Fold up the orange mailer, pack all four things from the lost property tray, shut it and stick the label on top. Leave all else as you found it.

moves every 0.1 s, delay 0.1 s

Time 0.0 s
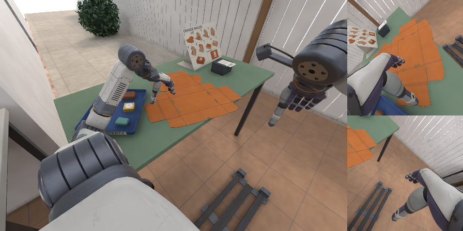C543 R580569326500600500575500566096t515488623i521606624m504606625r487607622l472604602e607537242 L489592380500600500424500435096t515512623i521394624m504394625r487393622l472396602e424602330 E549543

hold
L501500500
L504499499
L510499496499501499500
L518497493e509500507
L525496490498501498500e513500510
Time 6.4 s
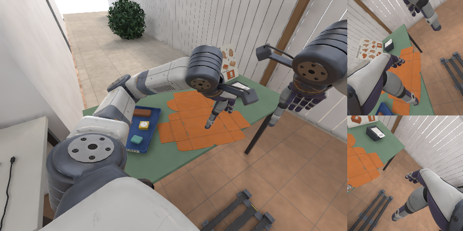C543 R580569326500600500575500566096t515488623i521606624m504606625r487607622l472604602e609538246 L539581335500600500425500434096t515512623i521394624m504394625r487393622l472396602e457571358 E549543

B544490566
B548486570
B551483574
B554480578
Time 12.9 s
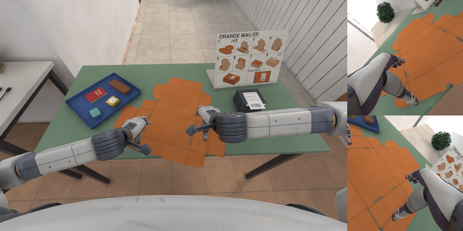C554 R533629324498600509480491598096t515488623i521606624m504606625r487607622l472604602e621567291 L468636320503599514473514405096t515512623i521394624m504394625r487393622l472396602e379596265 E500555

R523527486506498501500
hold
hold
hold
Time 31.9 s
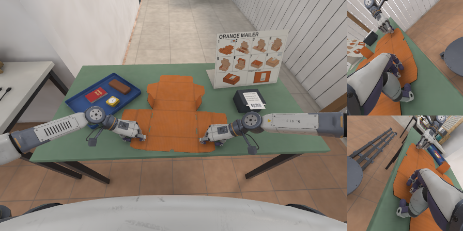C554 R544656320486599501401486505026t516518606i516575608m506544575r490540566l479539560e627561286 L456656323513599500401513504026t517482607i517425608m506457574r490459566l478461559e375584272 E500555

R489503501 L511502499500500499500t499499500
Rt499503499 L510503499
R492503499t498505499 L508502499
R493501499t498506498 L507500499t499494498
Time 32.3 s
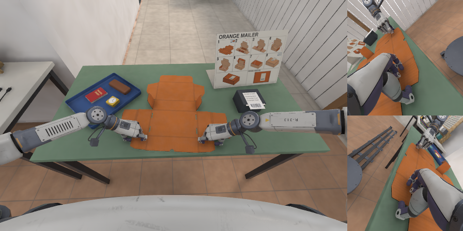C554 R542656320487599501401487505030t518514608i516575608m506544575r490540566l479539560e626560288 L457656324513599500401513504030t517486608i517425608m506457574r490459566l478461559e375584272 E500555

R493498499t498507498 L507497499t499493498
R493494500t499508498 L508494499t499492497
R492491500t499509497 L508490499
R492487499t499511496 L509486499t499490495
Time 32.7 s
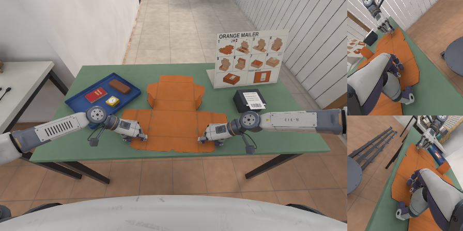C554 R542655319487599501401487505031t517513609i516575608m506544575r490540566l479539560e626559286 L457655323513599500401513504030t517486609i517425608m506457574r490459566l478461559e375583271 E500555

R491484499t498512495 L511484498
R489483499t498513494 L513484498t498489494
R486484500t498513493 L516484498t497488493e501495507
R483484500t498511494i500499500 L519485498t498491495i500501500
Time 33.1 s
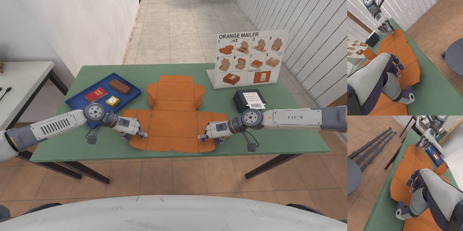C554 R541649320487599501401487505030t517514609i516575608m506544575r490540566l479539560e627555287 L458649324512599500401512504029t518485608i517425608m506457574r490459566l478461559e374581272 E500555

R481486500t498506498i500497499m500500499r500500499 L521487497t498496499i500503499
R480488500t499505500i501496499m500500498r500501498l500500498 L521490498t498497501i500504499m500500498r500500498l501500499
R480492501t499504501m500500497r500500497 L521493498m500500497r500500497l501500498
R480493501499499503500m500500497r500500498l500500498 L520495499498501497500
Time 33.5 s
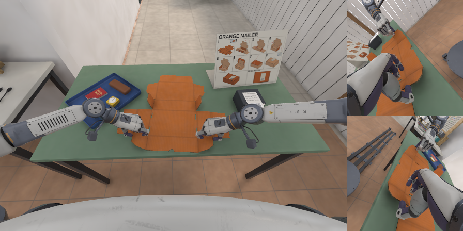C554 R537642320487599502401487505028t516514608i517572607m506544573r490540565l479539559e625550291 L462642324512599501401512504028t517485607i517428607m506457573r490459565l479461559e374579275 E500555

R480496501499499505500t499505500r500500498l500501498 L521497499498501495500m500500498r500500498l500500498
R479499501499499506500t500506499i500498499 L521500499499501494500t500494499i500502500
R480505501499500507500t500507498i500496499m500500499 L520505500499500493500t500494499i500504499m500500498r500499498l500500499
R482512502499500507500t500506499i500495499m500500499r500501499l500500499 L517512500498500493500t501495500i501505499l500500499
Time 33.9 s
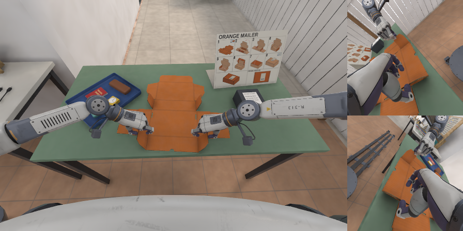C554 R530638321483599502402483504022t516520606i517570606m507544571r490540563l479540556e623550293 L469637323516599501401516504021t516479605i517430607m506457570r490460563l479460557e376580278 E500555

R482516502499500508500t501503501i501496500m500500498r499501498 L518516500498500492500t501496500i501506499m500500498l500499499
R479518502499500508500t501501502i501495499l500500499 L521518500498500492500t501499502i501506499r500500499
R474516502500500509500t501502501i501494499r500500499 L526515500499500491500t501498501i501505499l500500499
R472512501501500509500t501505499i501494499m500500499 L528512499500500491500t501495499i501505499
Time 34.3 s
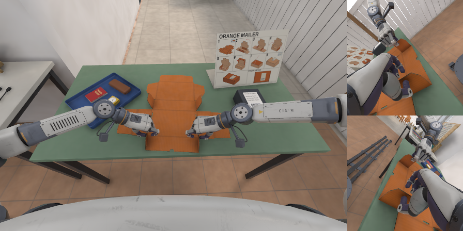C554 R522642320474597501403474505012t517527605i518563605m507544569r490541561l478540555e621560293 L477642322526597499403526504010t517473605i518438605m506457568r490459561l478460555e380586277 E500555

R473516500501500509500t500503500i500497501 L527516497500500491500t500498500i500502501
R477521500501500508500m500500501r500500501 L523521498500500492500t501498500i500501501m500500501r500500501l501500501e515520502
R492512501500500504500t501502500i500499501l501500501 L509512500500500496500t501498501i500501501
R509493500500500498500t500503500i500498500l501500500 L491493501500500502500t500497500i500502500
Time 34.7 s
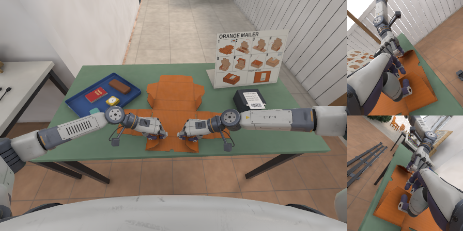C554 R513648320464593502407464504006t517530605i518559606m507544569r490541561l478540555e618573293 L487648322536593498407536504005t518469605i519440606m506457569r490459561l479460555e385593278 E500555

R524477499500500494500t500502500i500499500l500500501 L476477502501500507500t500498500i500501500
R530475497500500492500t500500501i500502501m500500502r500500502l500500502 L468475501501500508500t500500501i500498501m500500502r500500502l500500502
R533479497499500492500t500497501i499506501m500499504 L467479501500500508500t500504501i499494501m500499503r500501503
R533482499499500492500i499504501r500500502l500500502 L468481502500500508500t500503501i499496501m500499504r500501503
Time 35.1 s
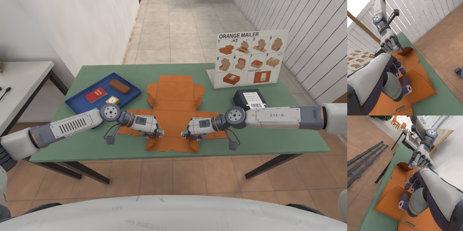C554 R522641320471596502404471504004t518532605i519560607m507543570r490541563l479540557e623559291 L478641322529596499404529504004t518467606i519440607m506457570r491459563l479460557e378585277 E500555

R529482499499500492500t500495501i499507501m500500503r500500502 L472481502500500508500t500506501i499493501m500500504l500500502
R525480499500500492500 L474480501500500508500m500500502r499500502
R517484499500500494500r500500502l500499501 L482484500500500506500t499503500l500501501
R509491500i500501500r500499501 L491492500
